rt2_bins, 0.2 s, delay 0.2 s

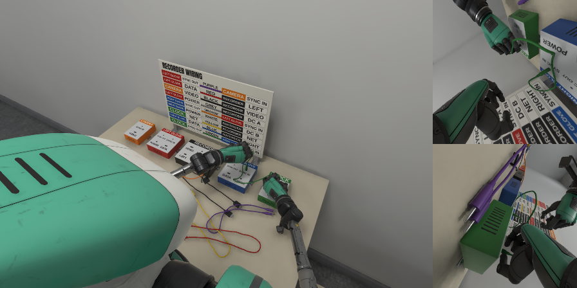R 655 -118 69, 97 0 -26, 1 100 5, 8, tips 17 31 106, 18 63 108, 7 44 71, -10 41 63, -21 40 57. L 651 56 189, 98 14 -17, -14 99 2, 10, tips 17 -29 107, 18 -65 108, 6 -44 74, -10 -40 66, -21 -39 60. Base. Camera -27 -218 917, 61 36 -70, 50 -87 -1

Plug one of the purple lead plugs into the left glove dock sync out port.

0 109 126 155 130 163 103 228 128 128 128 128 128 128 128 128 128 128 128 129 128 128 128 128 128 128 128 128 128 227 128 128 128 128 128 128 128 128 128 128 128 128 128 128 128 128 128 128
